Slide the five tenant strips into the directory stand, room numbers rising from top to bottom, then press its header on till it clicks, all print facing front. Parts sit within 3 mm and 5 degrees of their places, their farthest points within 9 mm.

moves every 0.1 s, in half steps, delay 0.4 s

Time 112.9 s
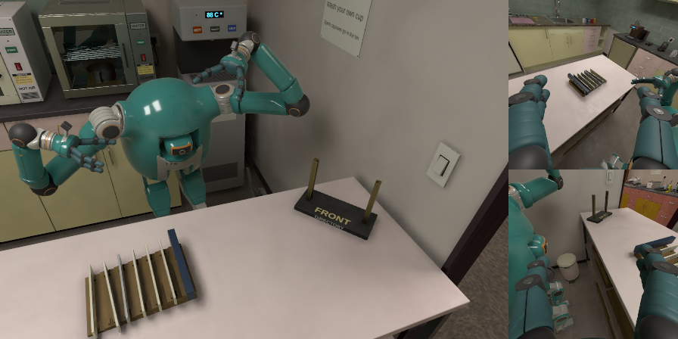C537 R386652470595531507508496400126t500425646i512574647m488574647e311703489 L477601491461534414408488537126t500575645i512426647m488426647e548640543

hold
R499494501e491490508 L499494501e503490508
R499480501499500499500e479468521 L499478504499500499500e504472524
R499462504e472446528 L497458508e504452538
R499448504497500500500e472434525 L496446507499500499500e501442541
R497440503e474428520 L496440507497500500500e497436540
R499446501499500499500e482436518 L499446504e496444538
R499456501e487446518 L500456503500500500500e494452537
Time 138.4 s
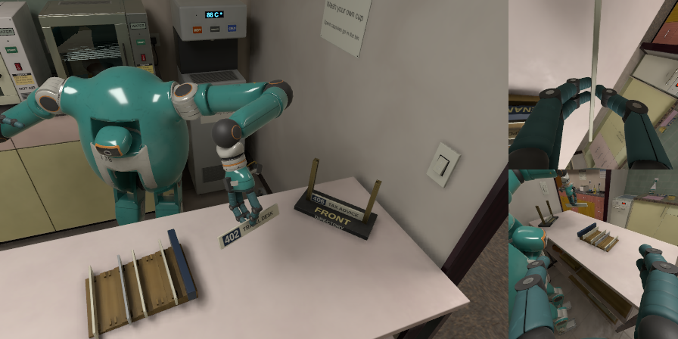C537 R317629457585530456455496411126t500425646i512574647m488574647e259670528 L506653405528590466561456434000t500509645i512491646m488491646e523606492

L597488567527546479500
L596490568530544485500e496488558
L595490572533544493500e497494545
L593490574535542504500
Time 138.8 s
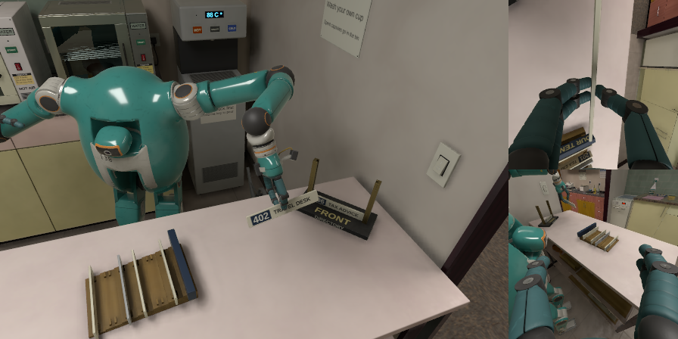C537 R317629457585530456455496411126t500425646i512574647m488574647e259670528 L528650418534589468522460411000t500509645i512491646m488491646e525601509

L595492578535538513500
L593494579535536518500
L589494581528534520500
L583498581521530521500
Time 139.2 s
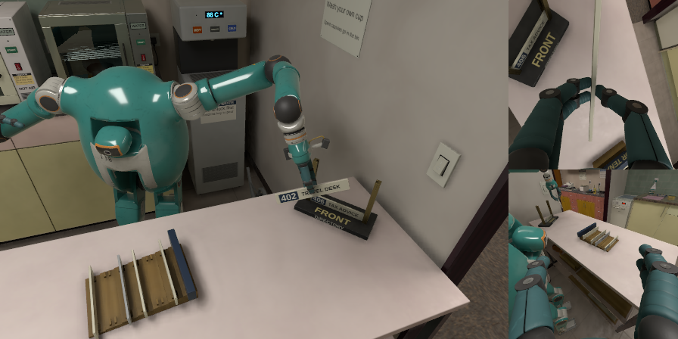C537 R316629457585530456455496411126t500425646i512574647m488574647e259670529 L549647434534591476487479403000t500509645i512491646m488491646e524598522

L573500574514522517500
L558502561508516511500
L542504545504512504500
L525504528503508500500
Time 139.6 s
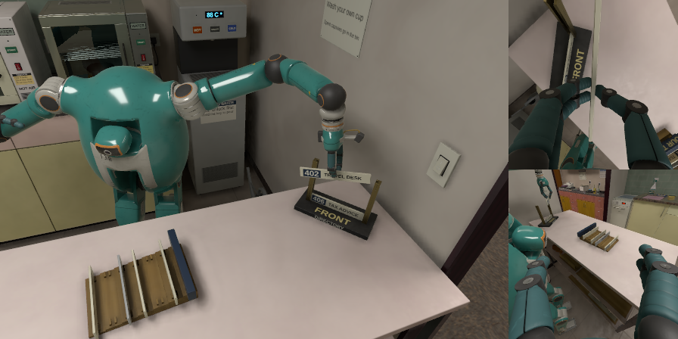C537 R316629457585530456455496411126t500425646i512574647m488574647e259670529 L568646451516598491462498407000t500509645i512491646m488491646e524598522

L513502516
L506500506
Lt500480489i500518491
hold
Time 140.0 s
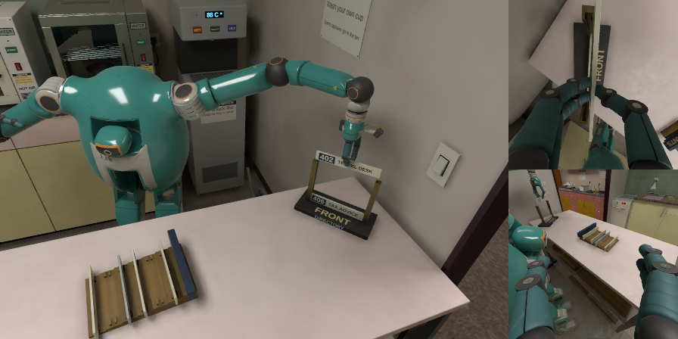C537 R317629457585530456455496411126t500425646i512574647m488574647e259670529 L581647465505600496450500413000t500509645i512491646m488491646e525599519

hold
hold
L499508501497500500500
L499516501496500501500
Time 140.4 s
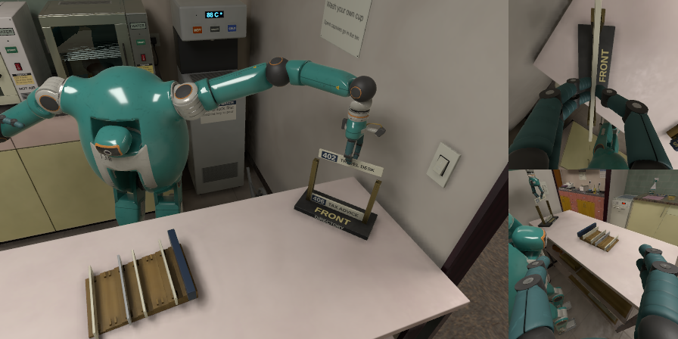C537 R317629457585530456455496411126t500425646i512574647m488574647e259670529 L583647467506600497449500414000t500509645i512491646m488491646e525599519

L499518501496500501500
L497518500
L494514503
L493512504
L496514504
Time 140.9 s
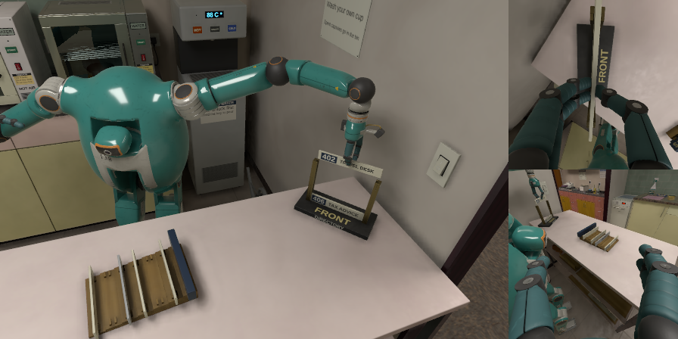C537 R316629457585530456455496411126t500425646i512574647m488574647e259670529 L582649467506600495449499414000t500509645i512491646m488491646e525599520

L499518501503500503500
L500524500504500507500
L503530497506500509500
L503542500504500507500
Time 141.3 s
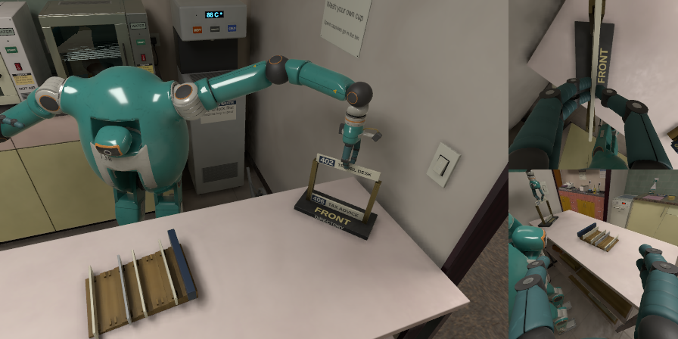C537 R317629457585530456455496411126t500425646i512574647m488574647e259670529 L581652467506600494449498414000t500509645i512491646m488491646e524598522

L500554500
L500568503
L499582501
L499586501
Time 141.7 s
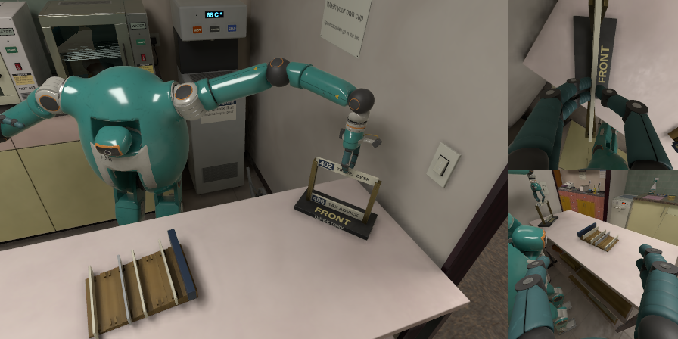C537 R317629457585530456455496411126t500425646i512574647m488574647e259670529 L582657467502600497449498414000t500509645i512491646m488491646e525600519

L499582504
L499568504
L499550504
L499534504
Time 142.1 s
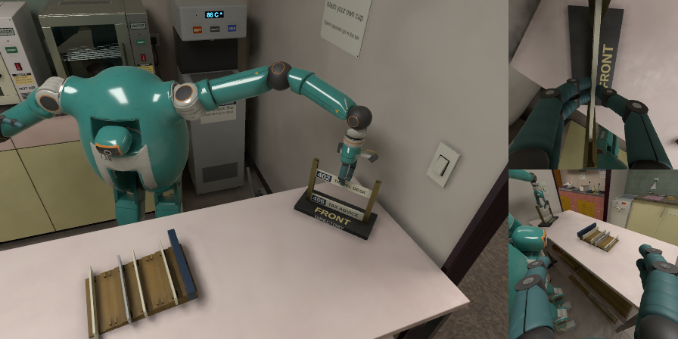C537 R317629457585530456455496411126t500425646i512574647m488574647e259670529 L582672467500600498449498414000t500509645i512491646m488491646e526602516

L499520504
L500510503
hold
hold
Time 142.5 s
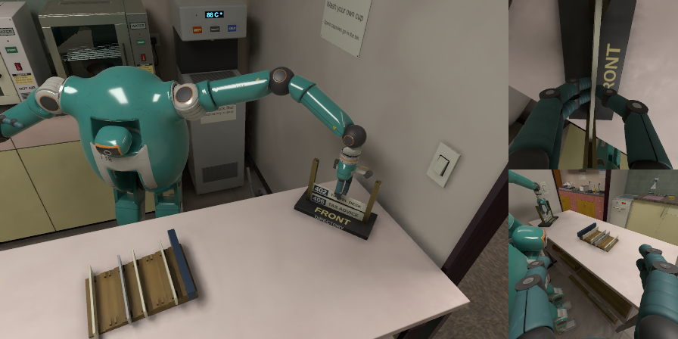C537 R317629457585530456455496411126t500425646i512574647m488574647e259670529 L582687467500600497449498414000t500509645i512491646m488491646e527605513

Lt500485493i500514494m500512495
Lt500495498i500505498m500504499
Lt500501500i500499500m500499500
Lt500502500i500498500m500498500
L499506501t500502500i500497500m500497500
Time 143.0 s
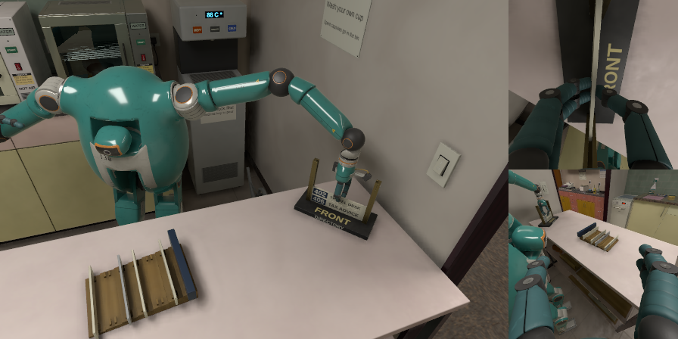C537 R316629457585530456455497411126t500425646i512574647m488574647e259670529 L582688467501600497449498414001t500509645i512492646m488491646e527605512

hold
Lm500499500
Lt500500499
L500498500
L500492500
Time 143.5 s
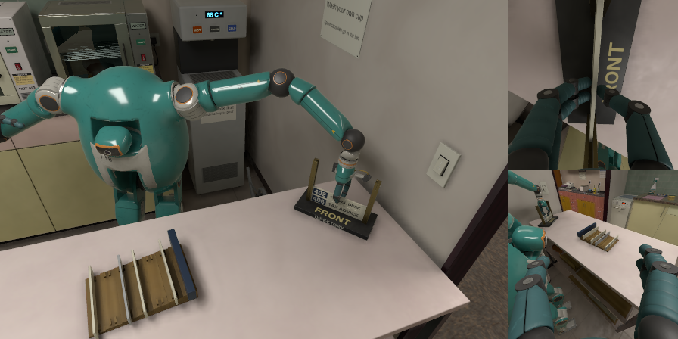C537 R317629457585530456455496411126t500425646i512574647m488574647e259670529 L582689467500600498449498414007t500513645i512489646m488489646e527606512

L499480499
L493464490500498500500
L483454477499494499500i500499500
L465454456497486492500t500501501m500499500
L448458436493478484500
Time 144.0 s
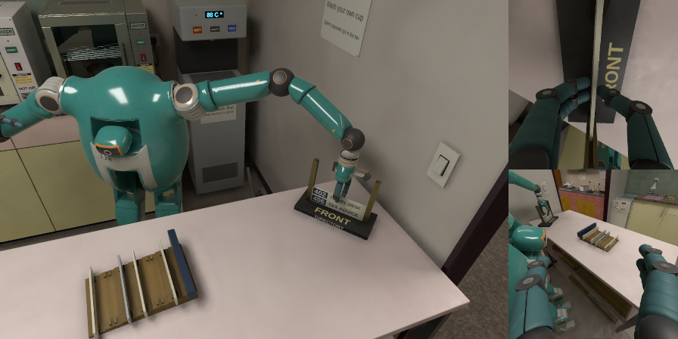C537 R317629457585530456455496411126t500425646i512574647m488574647e259670529 L582688467500600498449498414007t500513644i512488646m488488646e527605513

L434468425485468476500t500501501
L427476423479462470500t500501500i500499500m500499500
L421480426472458472500t500501500
L421486429465456476500
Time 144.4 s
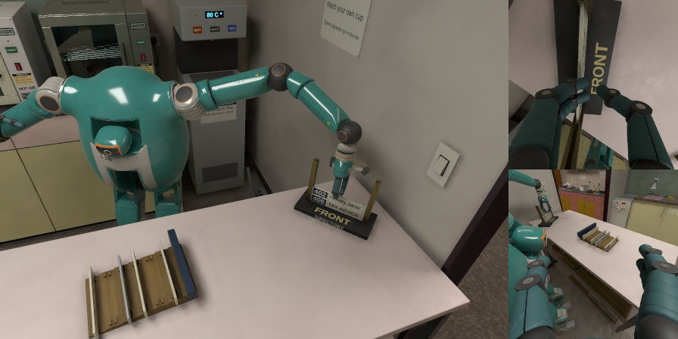C537 R317629457585530456455496411126t500425646i512574647m488574647e259670529 L576679460505600496455499410008t500513645i512488646m488488646e526602516

L420490430462452484500
L418492432463450494500
L415496435467446504500
L417496439472444511500
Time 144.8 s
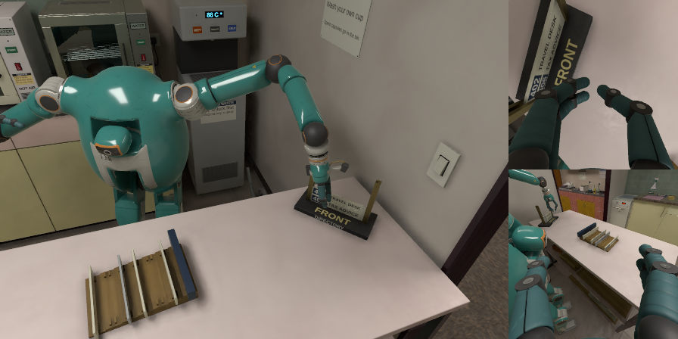C537 R316629457585530456455496411126t500425646i512574647m488574647e259670529 L561673444529595484482489402010t500514645i512487646m488487646e524597521

L417498442473444515500
L417498445473444518500
L414500447473444518500
L412500449473442518500
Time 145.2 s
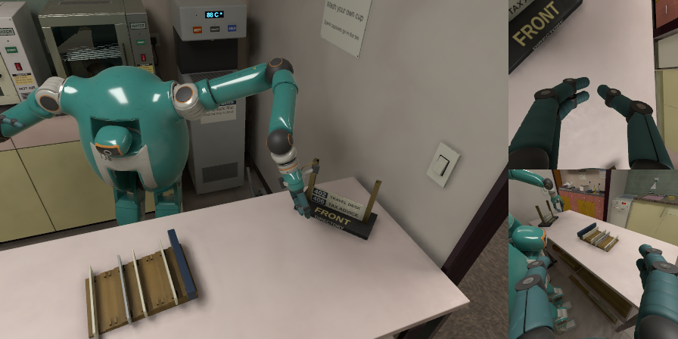C537 R316629457585530456455496411126t500425646i512574647m488574647e259670529 L544671429540588475518465408011t500515645i512487646m488487646e525599517

L411502453473442518500e492522432
L410504457473444518500e485522428
L407504460474444520500
L405508464476446521500
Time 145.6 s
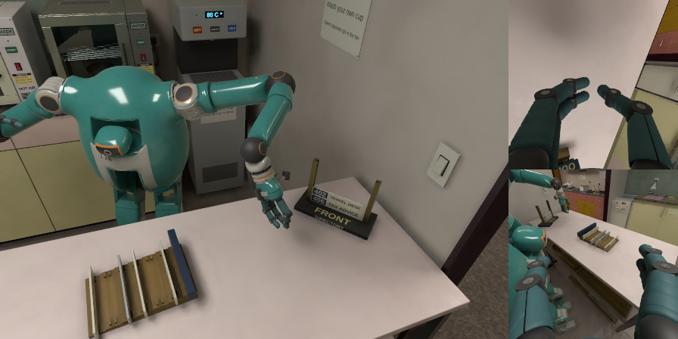C537 R317629457585530456455496411126t500425646i512574647m488574647e259670529 L525671417540588473558454433011t500515645i512487646m488487646e526605504

L401508466479446521500
L398508466482446521500
L394510467493448521500
L393512471507452521500e435526406
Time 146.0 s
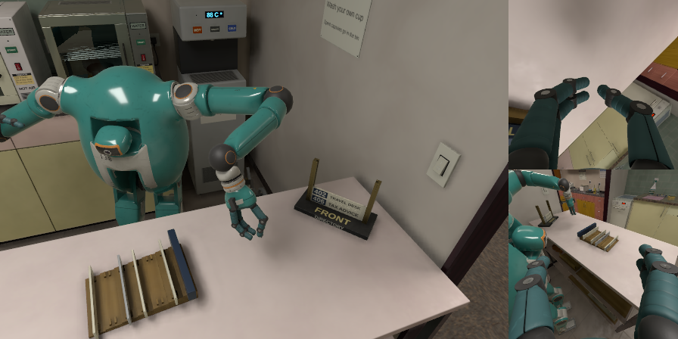C537 R317629457585530456455496411126t500425646i512574647m488574647e259670529 L505671408538588473585455473011t500515645i512487646m488487646e523611488

L391512473518456518500e420522402
L391516476525458514500e406524405
L395520480527466507500e401522418
L402518484523474503500e403502433
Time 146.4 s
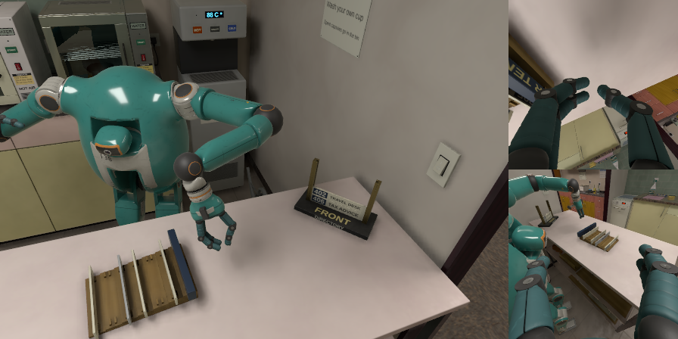C537 R317629457585530456455496411126t500425646i512574647m488574647e259670529 L482674401534592479594468512011t500515645i512487646m488487646e515618470

L421524491516480499500e420488453
L438520494506486497500e439488470
L458514497501492499500
L476510499500496500500
